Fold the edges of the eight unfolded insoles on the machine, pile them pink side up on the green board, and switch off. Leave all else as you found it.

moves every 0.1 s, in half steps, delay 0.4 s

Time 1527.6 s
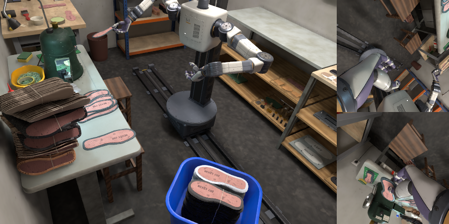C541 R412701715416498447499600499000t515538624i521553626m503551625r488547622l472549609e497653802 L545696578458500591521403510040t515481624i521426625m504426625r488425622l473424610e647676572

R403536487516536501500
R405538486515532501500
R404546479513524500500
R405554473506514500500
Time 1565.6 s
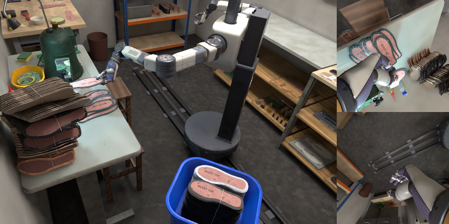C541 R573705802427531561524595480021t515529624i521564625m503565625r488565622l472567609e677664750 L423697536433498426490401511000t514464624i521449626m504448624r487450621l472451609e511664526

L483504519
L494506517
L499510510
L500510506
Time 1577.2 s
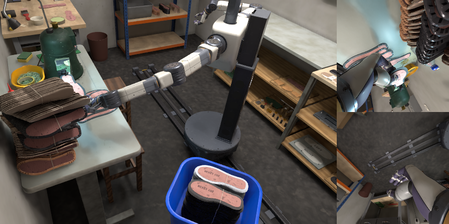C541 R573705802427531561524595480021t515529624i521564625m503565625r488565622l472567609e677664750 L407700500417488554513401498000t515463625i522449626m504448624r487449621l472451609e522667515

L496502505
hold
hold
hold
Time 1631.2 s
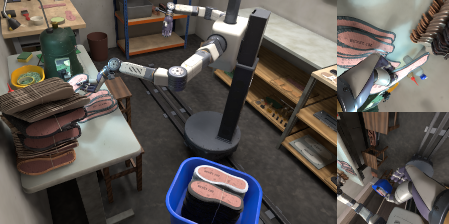C541 R507697709498499400487599499047t515515625i521578625m504578625r488579621l473580610e596678762 L401698522401498485499401516000t515463624i520448626m504450625r487453622l473451609e525672513

hold
hold
hold
L476498490498498499500
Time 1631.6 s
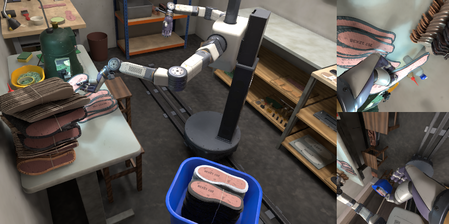C541 R507697709498499400487599499047t515515625i521578625m504578625r488579621l473580610e596678762 L401698522401498485499401516000t515463624i520448626m504450625r487453622l473451609e525672513

L454498480499496497500
L439500475499494497500
L439502475499494497500
L439500475496494499500
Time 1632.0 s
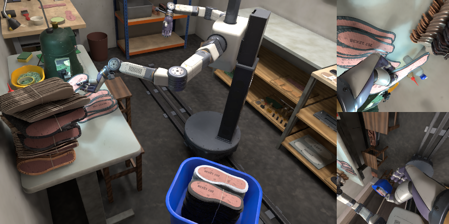C541 R507697709498499400487599499047t515515625i521578625m504578625r488579621l473580610e595678762 L401698522401498485499401516000t515463624i520448626m504450625r487453622l473451609e524673514

L440498477496490499500
L438500483498482499500
L439500492500476500500
L460500499500482500500
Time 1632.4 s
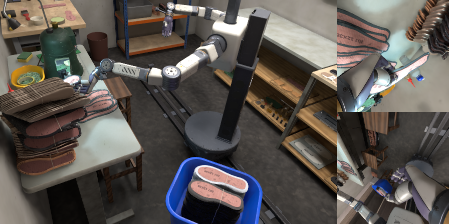C541 R507697709498499400487599499047t515515625i521578625m504578625r488579621l473580610e595678762 L389698516402500481497401517000t515463624i520448626m504450625r487453622l473451609e514678524

R499500502
hold
hold
hold
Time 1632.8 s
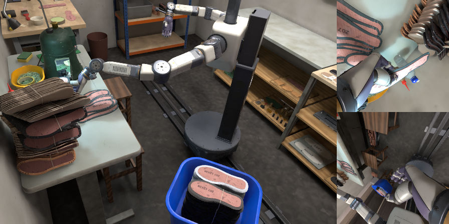C541 R507697709498499400487599499047t515515625i521578625m504578625r488579621l473580610e596678762 L377698513405500470494402517000t515463624i520448626m504450625r487453622l473451609e501677542

hold
L499500502
L499500502
L499500502
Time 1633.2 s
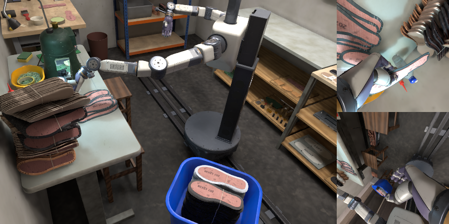C541 R507697709498499400487599499047t515515625i521578625m504578625r488579621l473580610e595678762 L377698513405500468494402517000t515463624i520448626m504450625r487453622l473451609e500677542

hold
hold
hold
hold
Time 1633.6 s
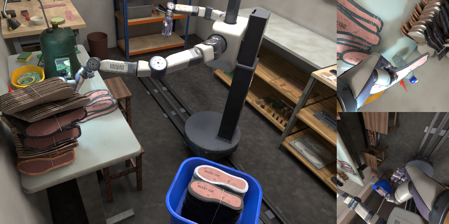C541 R507697709498499400487599499047t515515625i521578625m504578625r488579621l473580610e595678762 L377698513405500468494402517000t515463624i520448626m504450625r487453622l473451609e500677543

L501500503500498500500
L502500507500496500500
L504500512500494500500
L504500514500492500500
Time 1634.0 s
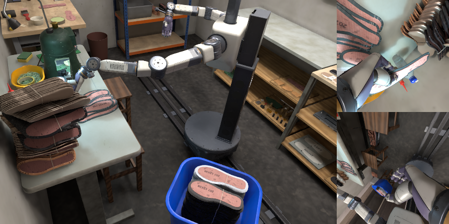C541 R507697709498499400487599499047t515515625i521578625m504578625r488579621l473580610e595678762 L377698513405500468494402517000t515463624i520448626m504450625r487453622l473451609e500677543

L504502512500492500500
L502504511500494500500
L504508508500494500500
L502508507
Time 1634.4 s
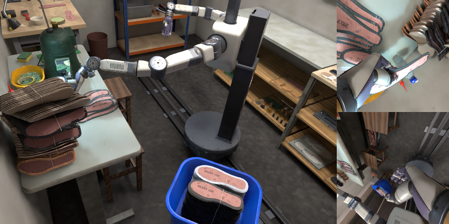C541 R507697709498499400487599499047t515515625i521578625m504578625r488579621l473580610e595678762 L377698514406500466494402517000t515463624i520448626m504450625r487453622l473451609e500677543

L503506510500494500500
L502502511500494500500
L504500514500492500500
L503498516499492502500
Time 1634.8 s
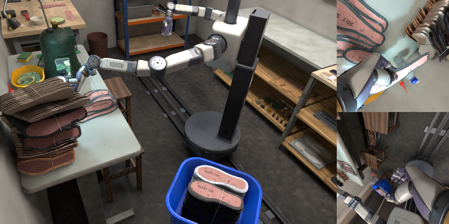C541 R507697709498499400487599499047t515515625i521578625m504578625r488579621l473580610e595678762 L378699516408500461493402517000t515463624i520448626m504450625r487453622l473451609e500678544

L503498516500492500500
L504500514500492500500e495492507
L504500512500492500500e494490506
L506500513500490500500e497494508
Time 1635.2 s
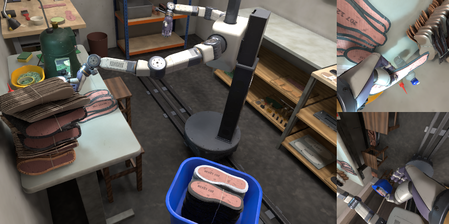C541 R507697709498499400487599499047t515515625i521578625m504578625r488579621l473580610e595678762 L379699518410500457492402516000t515463624i520448626m504450625r487453622l473451609e499678545

L504500512500490500500e496494511
Re499490502 L504500512500492500500
L507500511500494500500
L509500512
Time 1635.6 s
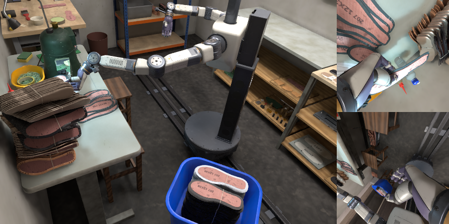C541 R507697709498499400487599499047t515515625i521578625m504578625r488579621l473580610e595678762 L379699521412500453491402516000t515463624i520448626m504450625r487453622l473451609e498677546

L511500506500496500500
L512500502
L511500498500496500500
L512500496
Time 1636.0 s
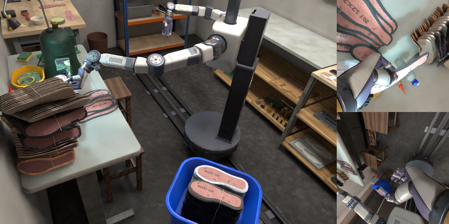C541 R507697709497499400487599499047t515515625i521578625m504578625r488579621l473580610e595677763 L381699523415500447490402515000t515463624i520448626m504450625r487453622l473451609e498677547

L510500495500502500500
L508500494500508500500
L503500491500516500500
L497500490500524500500
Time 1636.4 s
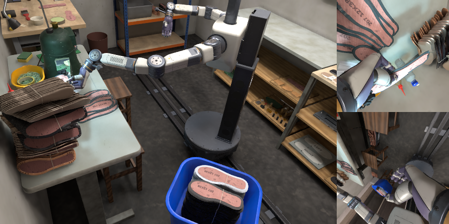C541 R507697709497499400487599499047t515515625i521578625m504578625r488579621l473580610e595677763 L383699524416500446490402515000t515463624i520448626m504450626r487453622l473451609e499677545

L493500489500530500500
L493500491500532500500
L494500494500530500500
L495500496500528500500
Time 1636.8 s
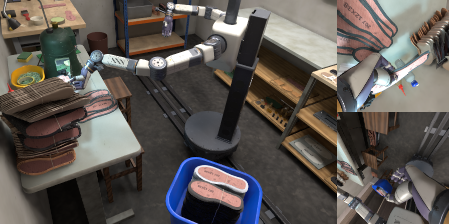C541 R507697709498499400487599499047t515515625i521578625m504578625r488579621l473580610e595677763 L384699522412500452491402516000t515463624i520448626m504450626r487453622l473451609e502677539

L498500499500526500500
L499498502500524500500
L501500504500522500500
L502500505500520500500
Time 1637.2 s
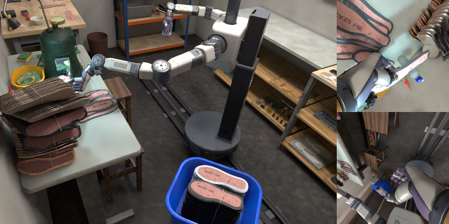C541 R507697709497499400487599499047t515515625i521578625m504578625r488579621l473580610e595677763 L383699522405500468494402517000t515463624i520448626m504450626r487453622l473451609e506677534

L504500508498520499500
L504500508498518499500t499483494i500511496m501503499r500499500
L505500510500514500500
L506500508500512500500
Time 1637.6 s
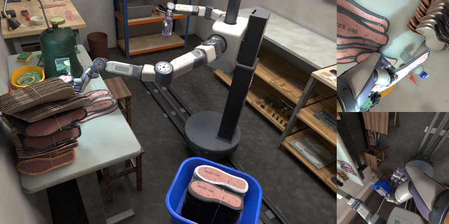C541 R507697709498499400487599499047t515515625i521578625m504578625r488579621l473580610e595677763 L382699522401500486497402518000t515463624i520448626m504450625r487453622l473451609e509677529

L505500510500510500500m500504498r501503499
L505500510500510500500
L504500512500510500500
L505498510500510500500
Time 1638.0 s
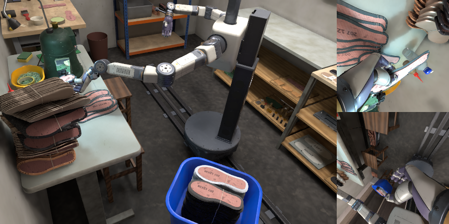C541 R507697709497499400487599499047t515515625i521578625m504578625r488579621l473580610e595677763 L383699524400500496499402518000t515463624i521448626m504450626r487452622l473451609e511677527

L505498510500512500500
L505500510500512500500
L506500508500512500500
L505500510500514500500
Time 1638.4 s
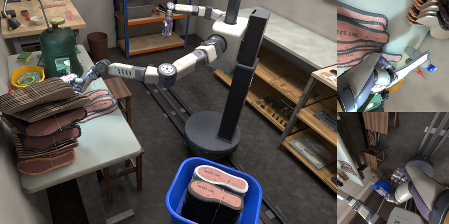C541 R507697709498499400487599499047t515515625i521578625m504578625r488579621l473580610e595677763 L384699526400500503500402518000t515463625i521448626m504450626r488453622l473451609e513677525

L505500510500514500500
L504500512500514500500
L506500508500512500500
L505500510500514500500
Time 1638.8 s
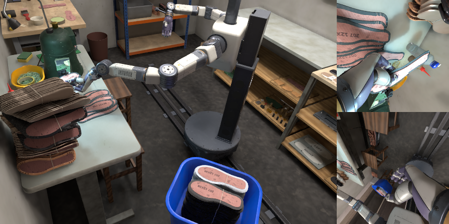C541 R507697709498499400487599499047t515515625i521578625m504578625r488579621l473580610e595677763 L385699529401500511502402518000t515463625i521448626m504450626r488453622l473451609e514676523

L504498508500512500500
hold
L502500501
hold
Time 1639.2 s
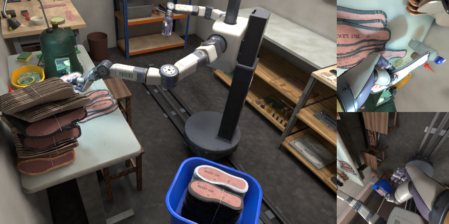C541 R507697709497499400487599499047t515515625i521578625m504578625r488579621l473580610e595677763 L386699531402500521503402517000t515463625i521448626m504450626r488453622l473451609e515676522

hold
Lt500483494
hold
hold
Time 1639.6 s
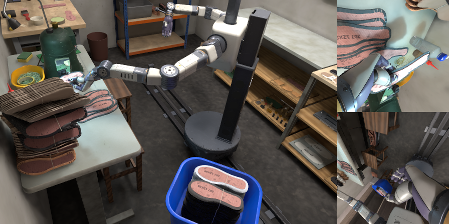C541 R507697709497499400487599499047t515515625i521578625m504578625r488579621l473580610e595677763 L386699532403500525504402517000t515463625i521448626m504450626r488453622l473451609e515676522

L501500498
hold
hold
hold
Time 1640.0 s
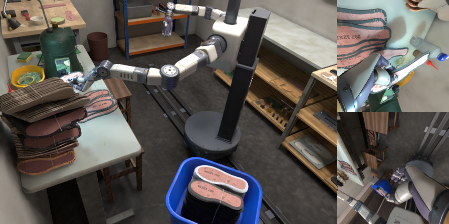C541 R507697709498499400487599499047t515515625i521578625m504578625r488579621l473580610e595677763 L387699532403500525504402517000t515463625i521448626m504450626r488453622l473451609e516676522

L502500505499506502500
L505498510499512502500
L507498515499514502500
L509500516500514500500
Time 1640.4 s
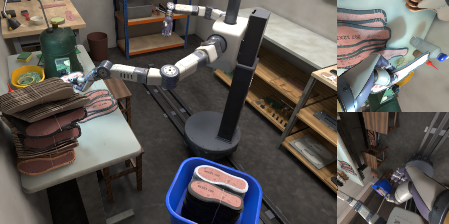C541 R507697709498499400487599499047t515515625i521578625m504578625r488579621l473580610e595677763 L387699532403500525504402517000t515463625i521448626m504450626r488453622l473451609e516676521

L509500516500512500500
L510500514500510500500
L509500516500510500500
L510500514500512500500
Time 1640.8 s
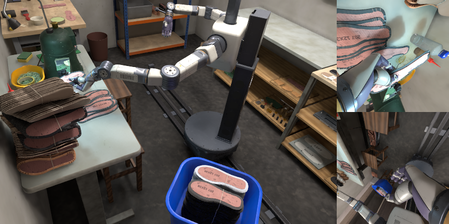C541 R507697709498499400487599499047t515515625i521578625m504578625r488579621l473580610e595677763 L388699534405500532506402517000t515463625i521448626m504450626r488453622l473451609e517676520

L512500515500514500500
L510498514498512499500
L510498514500514500500
L511498512500514500500
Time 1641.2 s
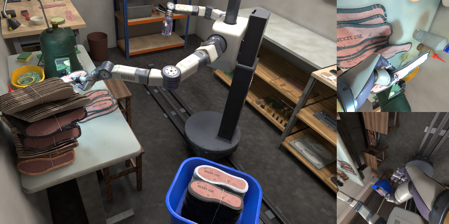C541 R507697709498499400487599499047t515515625i521578625m504578625r488579621l473580610e595677763 L390699538408500539507402517000t515463625i521448626m504450626r488453622l473451609e518676519

L512500513500514500500
L515500512500512500500
L515500512500512500500
L516500510500510500500
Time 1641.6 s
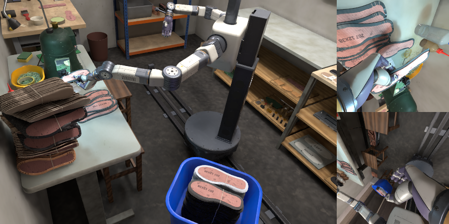C541 R507697709498499400487599499047t515515625i521578625m504578625r488579621l473580610e595677763 L391699540411500546508402517000t515463625i521448626m504450626r488453622l473451609e519676519

L518500510500512500500
L516500508500512500500
L516500508500514500500
L517500506500514500500
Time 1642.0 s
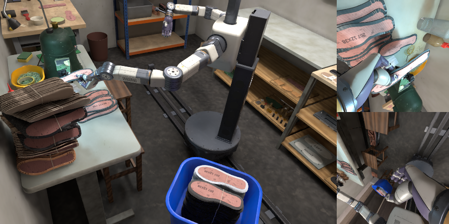C541 R507697709498499400487599499047t515515625i521578625m504578625r488579621l473580610e595677763 L394699543416500554510402516000t515463625i521448626m504450626r488453622l473451609e520676518

L520500505500512500500
L518500504500510500500
L512498502
L506500502500504500500
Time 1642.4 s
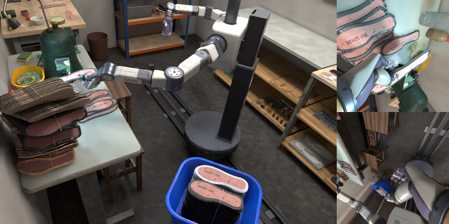C541 R507697709498499400487599499047t515515625i521578625m504578625r488579621l473580610e595677763 L397699545420500560511402515000t515463625i521448626m504450626r488453622l473451609e521675516

hold
hold
L500500500
hold
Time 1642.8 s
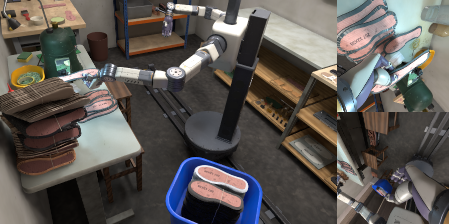C541 R507697709498499400487599499047t515515625i521578625m504578625r488579621l473580610e595677763 L401699546424500565512402514000t515463625i521448626m504450626r488453622l473451609e523675515

L510500497
R501500498 L528500493
L547496493
L561494500
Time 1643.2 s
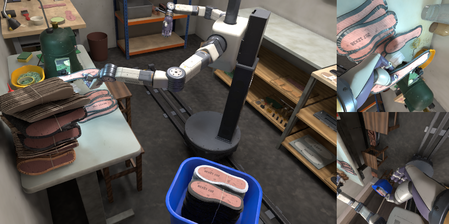C541 R507697709498499400487599499047t515515625i521578625m504578625r488579621l473580610e595677763 L401699546425500566512402514000t515463625i521448626m504450626r488453622l473451609e523675515

R504498499499502502500 L571490508
L577490516
R503500499 L580492526500502500500
L580492538500508500500
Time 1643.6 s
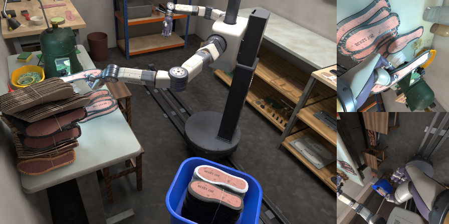C541 R507697708498499400487599499047t515515625i521578625m504578625r488579621l473580610e596677763 L407699545425500566512402514000t515463625i521448626m504450626r488453622l473451609e531669509

R503500499 L577496559501518498500
L569496581501530498500
R503500499 L566498601500538500500
L565500612500542500500t501484494r500501499
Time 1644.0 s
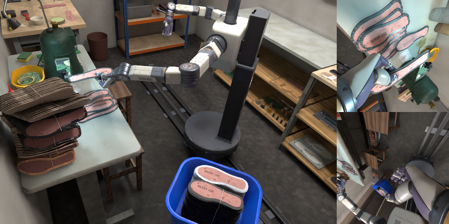C541 R508697708497498400486599499047t515515625i521578625m504578625r488579621l473580610e596677763 L420697548425500566512402514000t515463625i521448626m504450626r488453622l473451609e540660504

R501500498500502500500 L567500612500544500500
R501500498 L569498611500544500500
R503500499 L570500609500544500500
L572500610500544500500
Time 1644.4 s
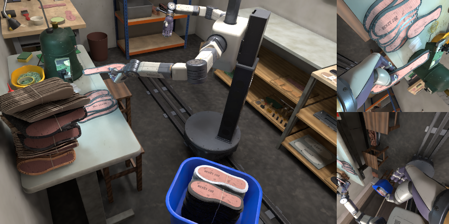C541 R508697708497498400486599499047t515515625i521578625m504578625r488579621l473580610e597677763 L438697566440500580514402511000t515463625i521448626m504450626r488453622l473451609e546655503

R503500499 L573500608500544500500
L576500609500546500500
R503500499 L577500607500546500500
R503500499500502500500 L578500605500546500500i499511495r500501500
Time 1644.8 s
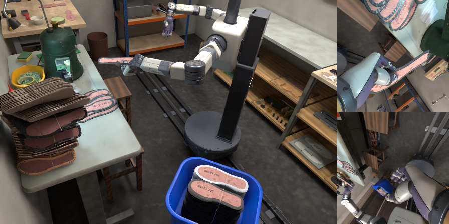C541 R509696708496498400486599499047t515515625i521578625m504578625r488579621l473580610e598677763 L453697589466501594517402507000t516463625i521448626m504450626r488453621l473451609e542658504

L578500605500546500500
R503500499 L578500605502548501500e434552543
L581500609502550501500
L581500607500550500500
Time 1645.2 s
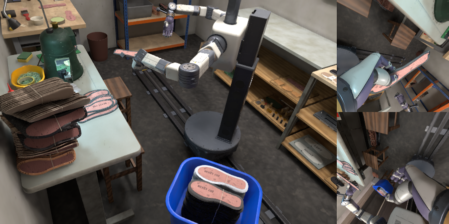C541 R509696708496498400486599499047t515515625i521578625m504578625r488579621l473580610e598677763 L469697611497501600518402501000t516463625i521448626m504450626r488453621l473451609e534665507

R502502501 L581502607498552499500
R503500499 L579500608500556500500
R503500499499502502500 L576500609500558500500
L573500608500558500500
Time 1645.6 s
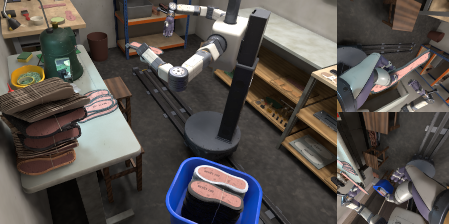C541 R509696707495498400486599499047t515515625i521578625m504578625r488579621l473580610e599677764 L484696629525500597518402495000t516463624i521448626m504450626r487453622l473451609e525673514

R502500501 L557500586500544500500
L530500547500524500500
hold
R501498496
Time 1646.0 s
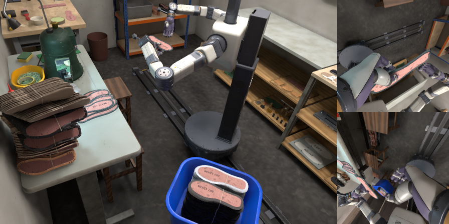C541 R510696707494498400486599499047t515515625i521578625m504578625r488579621l473580610e600677764 L503697653563500577514402489000t516463624i521448626m504450626r487453622l473451609e504688540

hold
hold
hold
hold
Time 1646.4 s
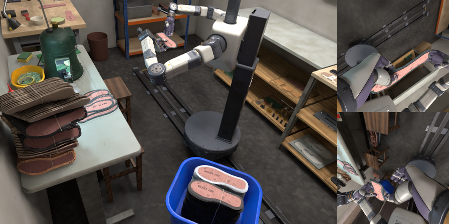C541 R510696707494498400485599499047t515515625i521578625m504578625r488579621l473580610e600677764 L509697661575501566512402487000t516463624i521448626m504450626r487453622l473451609e501690548

hold
hold
hold
hold
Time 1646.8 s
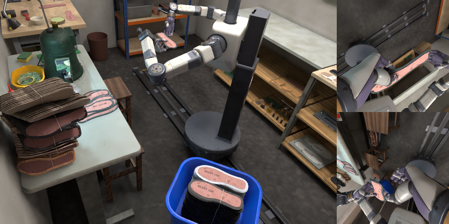C541 R510696707494498400485599499047t515515625i521578625m504578625r488579621l473580610e600677764 L509697661575501567512402487000t516463624i521448626m504450626r487453622l473451609e501690547

hold
hold
hold
hold
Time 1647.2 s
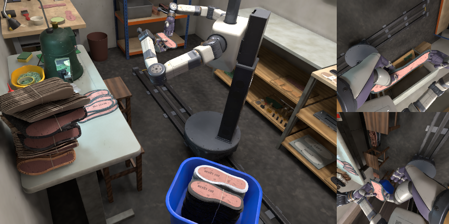C541 R510696707494498400485599499047t515515625i521578625m504578625r488579621l473580610e600677764 L509697661575501567512402487000t516463624i521448626m504450626r487453622l473451609e501690547

hold
hold
hold
hold
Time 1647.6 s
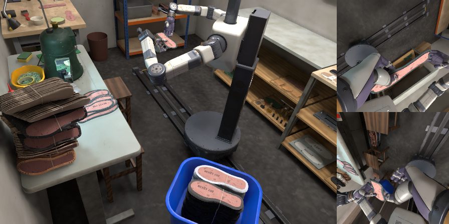C541 R510696707494498400485599499047t515515625i521578625m504578625r488579621l473580610e600677764 L509697661575501567512402487000t516463624i521448626m504450626r487453622l473451609e501690547

hold
Lt500484494m500505497r500502499
hold
hold
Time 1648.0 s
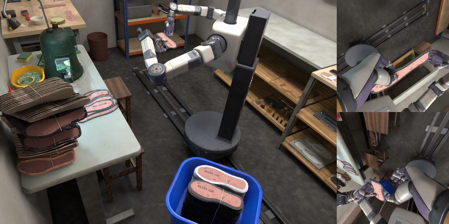C541 R510696707494498400485599499047t515515625i521578625m504578625r488579621l473580610e600677764 L509697661575501567512402487000t516463624i521448626m504450626r487453622l473451609e501690547

R486498474502490494500t500507500i500496501m500495500r500495500l500497500
R473498448502482488500
R471498433503482486500t500506500i500495500m500495500l500497500
R479498440503486491500t500505500i500494500m500495500r500496500l500497500
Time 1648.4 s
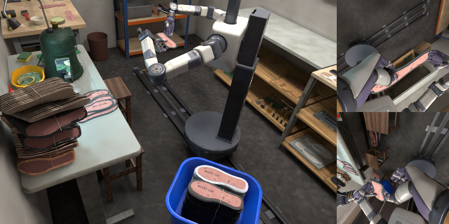C541 R510696707494498400485599499047t515515625i521578625m504578625r488579621l473580610e600677764 L509697661575501567512402487000t515463624i521448626m503451625r487453622l473451609e501690547

R492498451t500505500i500494500m500495500r500496500l500496500
R499498460t500505500i500495500m500495500r500496500
R502500475t500505500i500494500m500495500r500496500l500496500
Rt500505500i500494500m500495500r500496500l500496500
